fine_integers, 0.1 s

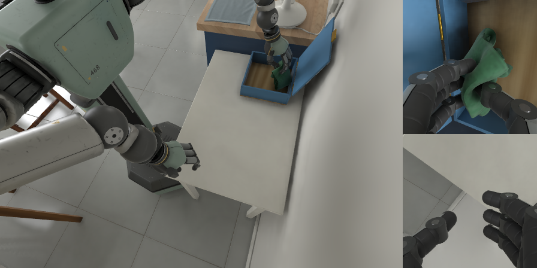R 476 -150 240, 15 21 -97, 55 79 26, 30, tips 0 -25 145, 23 23 147, 0 23 146, -23 23 147. L 592 459 120, 46 2 -89, -89 -4 -46, 7, tips 0 12 146, 23 -2 146, 0 -13 148, -23 -6 146. Base. Camera 665 -262 829, -29 34 -89, 87 49 -10
47640,-14974,23982,9101,28933,3786,3017,0,-2478,14495,2303,2291,14667,0,2309,14641,-2303,2266,14671,59245,45865,11986,-19913,19122,-4694,714,0,1153,14564,2303,-246,14605,0,-1331,14771,-2303,-570,14623,0,0,0

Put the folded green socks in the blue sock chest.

47608,-14981,24013,9100,28929,3805,3048,0,-2544,14467,2303,2326,14696,0,2349,14637,-2303,2276,14666,57853,45818,9261,-19721,18842,-5028,0,0,118,14133,2303,124,14439,0,-569,14525,-2303,-208,14469,-6,4,-2
